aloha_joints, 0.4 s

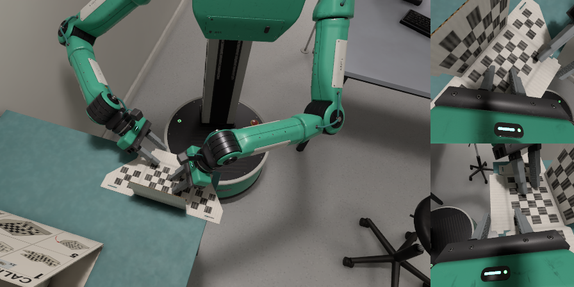R joints -8 48 -6 120 -97 58 -61, 459 -250 21, 33 72 -61, 94 -28 17, 51. L joints 47 3 -64 86 -128 66 -14, 554 -196 17, 12 -60 -79, -98 -19 0, 30. Torso joints 641. Camera 962 -167 879, -53 9 -84, 3 100 9
[0.813, 0.061, -1.115, 1.493, -2.233, 1.155, -0.245, 0.28, -0.146, 0.844, -0.108, 2.089, -1.691, 1.013, -1.061, 0.46, 0.641]

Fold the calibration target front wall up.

[0.810, 0.058, -1.121, 1.481, -2.230, 1.156, -0.251, 0.28, -0.067, 0.866, -0.112, 2.075, -1.639, 1.073, -0.984, 0.45, 0.640]
